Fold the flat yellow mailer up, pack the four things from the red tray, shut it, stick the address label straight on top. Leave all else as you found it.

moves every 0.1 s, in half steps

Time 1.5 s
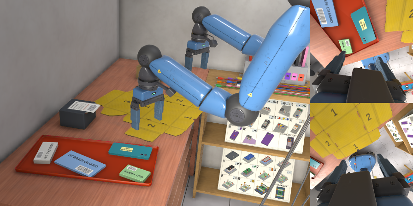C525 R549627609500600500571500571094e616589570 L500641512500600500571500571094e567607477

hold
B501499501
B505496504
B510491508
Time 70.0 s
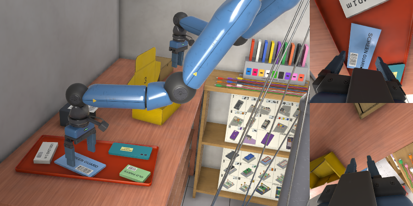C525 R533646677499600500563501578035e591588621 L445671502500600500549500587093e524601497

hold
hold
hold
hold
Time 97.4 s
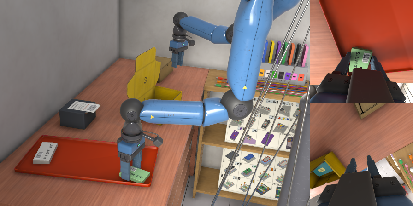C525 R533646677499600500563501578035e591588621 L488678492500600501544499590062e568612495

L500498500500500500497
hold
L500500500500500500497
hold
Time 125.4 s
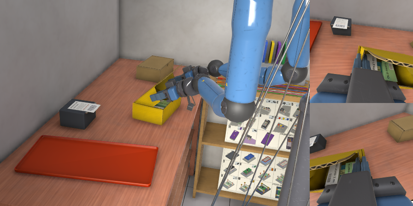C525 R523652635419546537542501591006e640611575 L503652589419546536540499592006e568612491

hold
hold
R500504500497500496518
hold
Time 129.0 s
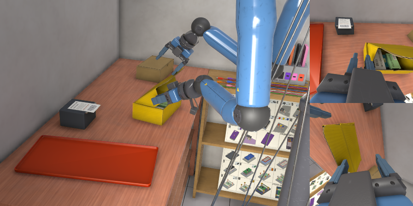C525 R516625612445580523426440531085e619610582 L505648572427551546554503584024e573609473

R514520494 L458500473490532497500
R511518496501500503500 L457500497492528498500
R508518497 L454504502490526497500
R507518499501500503500 L454506502490528497500
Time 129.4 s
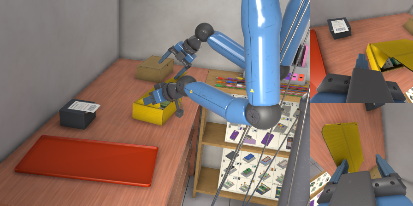C525 R519629611443579524427438531085e625611581 L495648571439555557571507570000e582608475

R508520497 L455506514490532497500
R511524496503500504500 L454506526488538497500
R512526495503500504500 L455508534487542496500
R513528495503500504500 L454510549485548495500
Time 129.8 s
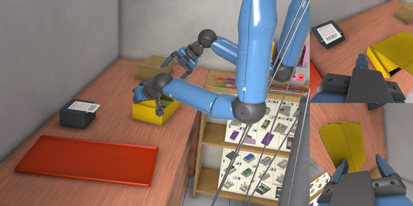C525 R521634610441577525429436530085e630612580 L485650576459562566588509546000e575611488

R516534494502500505500 L454514567481556493500
R520538492502500505500 L464516578479562492500
R520538492502500505500 L480520586479562492500
R520538492502500505500 L501522594481562493500
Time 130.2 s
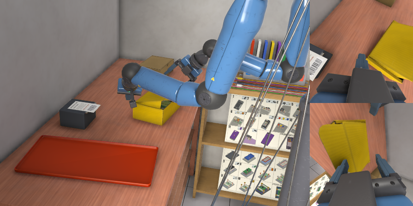C525 R525642608438574526432433529085e638612578 L478654595494574567600507500000e550609506

R522540491503500504500 L521524599481562493500
R524542492503500504500 L539530597483554494500
R520542492502500505500 L551538592485542495500
R508540497502500505500 L551536569490526497500
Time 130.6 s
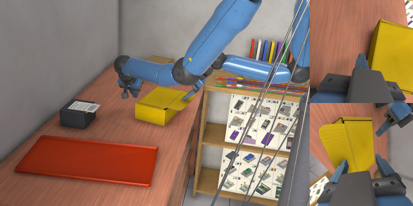C525 R529651607435571527434430528085e646611577 L487661616521580555593501463000e531598527

R495536502 L539526543
R487534505 L526518519
R484538506 L516506503500500500500
R495536502497500496500 L508502497
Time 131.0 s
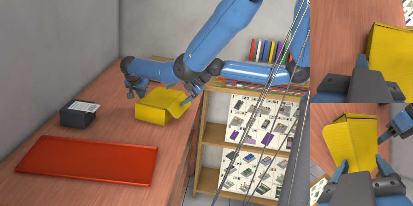C525 R528658607435571527435430527084e644611577 L492664619523581554592501461000e532596532

R513530495497500492500
R528524489494500486500
R531516486490500480500
R525508490487500471500 L500500500
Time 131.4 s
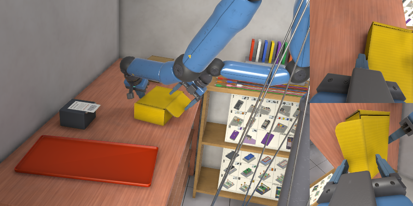C525 R532662605443578524428438530085e644611577 L492664619523581554592500461000e532597531

R517502493484500463500
R507498495487500471500
R501498498494500486500 L498500499
hold
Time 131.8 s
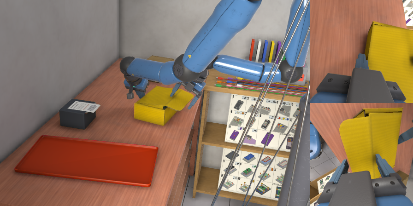C525 R535662604459590517417456535085e637612578 L492664619523581554592500461000e532596531

hold
hold
hold
hold
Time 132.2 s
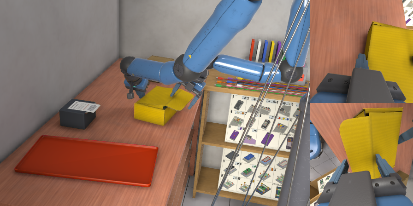C525 R535662604459590517417456535085e637612578 L492664619523581554592500461000e532596531

L500502500
hold
hold
R499504502495502491500 L507498499
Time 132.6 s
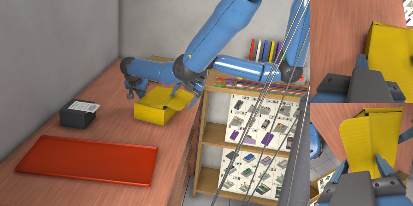C525 R535662604460590517417457535085e637612578 L492664619523581554592501461000e532596531

R496506503493504483500 L513500500500502500500
R491504505 L512502499
R487502505 L507500499500502500500
R486496506505500509500
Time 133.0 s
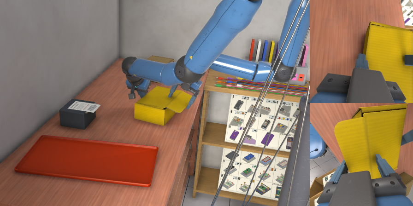C525 R533663605466593515415463537085e631612579 L494664619523581554592501460000e533597531

R488488507508500520500 L504500500
R483480507512500526500
R479474507512500526500
R470472512508500520500
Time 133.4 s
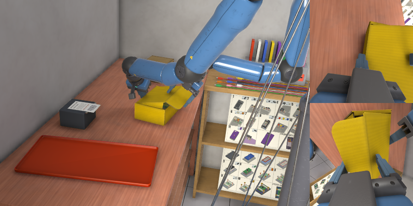C525 R530659607452585522422447534085e637612578 L494664619523581554592501460000e533597531

R463472516
R460472518499500497500
R458474517496500489508 L507500499499502497500
R458482517494500486500
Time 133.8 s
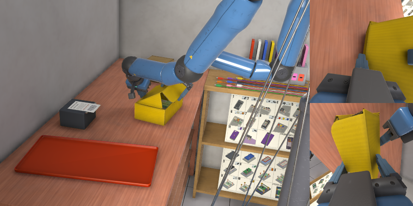C525 R522653610454587520421450535086e629611580 L494664619523581554591501460000e533597531

R469488514494500486500
R496484503497502496500
R523472489502502505500 L505502498
R546456478503500508500
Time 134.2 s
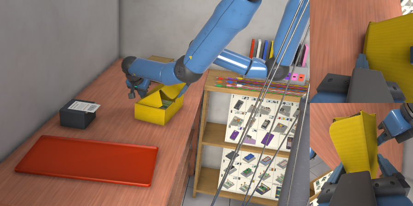C525 R524649610456588520420452536094e625611581 L494664619524581554591500459000e533597531

R554442475504500506468
R543438481
R526444488
R512464495
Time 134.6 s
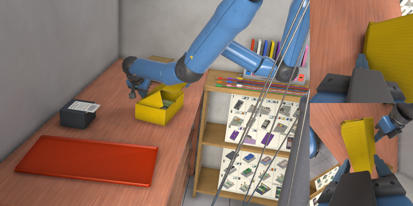C525 R532636606454587521421450535067e633612579 L495664619524581554591500459000e533597531

R501486498
hold
R500498500 L500502500
hold
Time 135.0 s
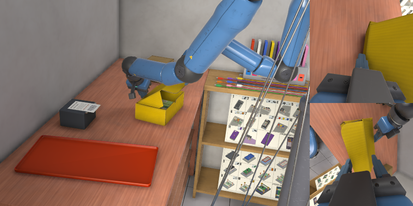C525 R532635606455587521421450535062e632612579 L495664619524581553591500459000e533597531

hold
R487492509496498494500 L500502500500498500500
R472488517495498488500
R470510516495498488500 L500502500500498500500
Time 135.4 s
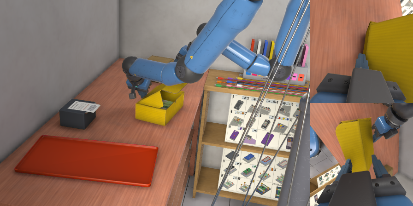C525 R528634608459589518418455535062e626611581 L495664619523581554592500460000e533597531

R475536510495498488500
R482546509495500488500
R485546508495500491500
R480540508496500494500
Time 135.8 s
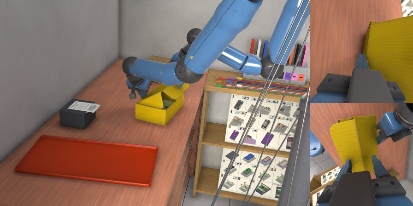C525 R524644610467593514414464537062e619610582 L494664619523581554592500460000e534598531

R476534508498500495500
R474526512498500495500
R475524510498500495500
R484528506498500495500
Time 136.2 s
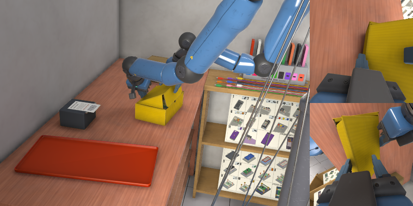C525 R520649611472595512413469537062e613609584 L494664619523581554592501460000e534597531

R495534502498500495500
R501534498496500494500
R503528499496500494500
R500516500
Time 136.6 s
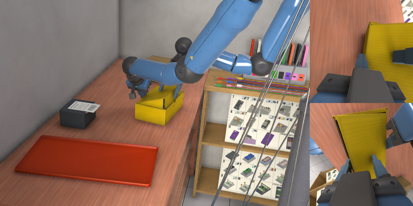C525 R521657611478597510411476538063e610608585 L494664619523581554592501461000e534598531

R499508502500500500500
hold
hold
hold
R503496499500500500508
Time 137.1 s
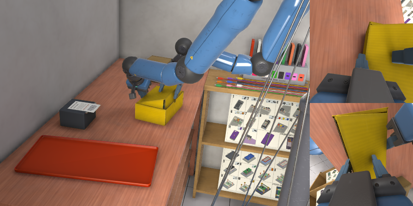C525 R521657611477597510411475538062e611608585 L494664619523581554592501461000e534598531

R510488498
R521480493
R533476487
R542486483
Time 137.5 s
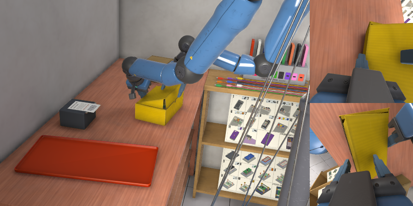C525 R524654610477597510411475538070e615609584 L494664619523581554592500461000e534598530

R542502483 L501498498
R533526487 L489490495
R520544492500498500500 L477482493
R512552495499498497500 L475482492
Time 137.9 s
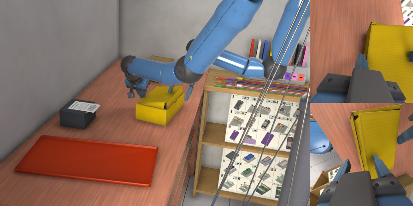C525 R532658607477597510411475537071e622611582 L492662618523581554592500461000e533597530

R506550496 L481488493
R504542497 L490494497
R503532499 L496496498
R504528500
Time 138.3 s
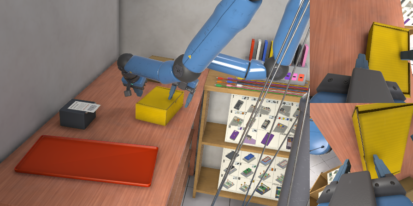C525 R532664607476596510411473537071e624611581 L490660617523581554592500460000e531597530

R504528500
hold
hold
hold
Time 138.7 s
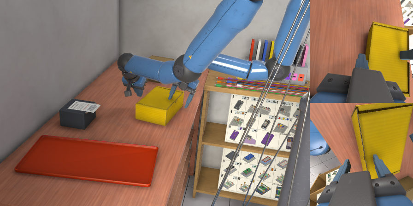C525 R532665607474596511411472537071e625611581 L490660617523581554592500460000e531597530

L498502504
R505522498 L497498501500500500534
R505500498 L488476492499498502500
R504474500 L478452481497496510500
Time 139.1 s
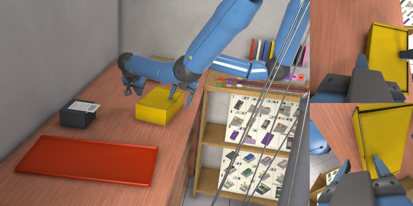C525 R533664606475596510411473537071e625611581 L489658616522581554592501461000e532598529

R499452502 L467446464497488530500
R494440504499500497460 L459450447494480548500
R480440517500504500460 L457468439493474559500
R461440534500510500460 L453486437493472565500
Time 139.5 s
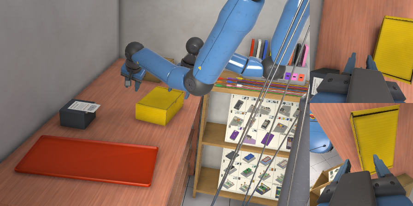C525 R532655608478597509410476537070e620610583 L481649607494585552593524471034e543605519

R437450556502518501500 L449498440492472567500
R417464573503524504460 L448502443492472567500
R418476571503522504460 L449504444492474567500
R429482563501518503461 L454502444493474565500
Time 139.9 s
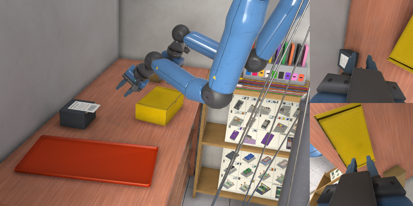C525 R515644622478596514418474551025e602605589 L469648592439569538571570487034e556610508

R452486543501512503500 L456498440493476559500
R475490523 L455498438493478555500
R489496508 L457500443495482547500
L465502454497490530500
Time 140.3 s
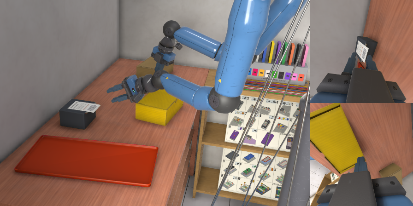C525 R507642629478596516421473555000e594601593 L459648579411540522539592493034e560611504

L474502467497496514500
L486500484
R500500500
hold
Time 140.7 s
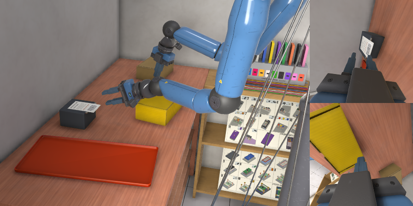C525 R507642629477596516421473555000e594601593 L456648575408534521533594492034e560611503

hold
L498524499
L493548501
L480554504
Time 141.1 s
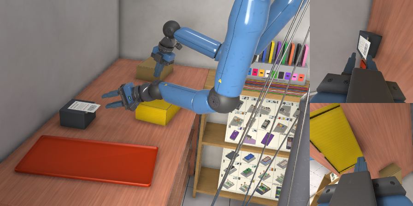C525 R507642629477596516421472555000e594601593 L455653575408534520533594492034e559611504

L467546508
L457528510
L454512511
L470504507
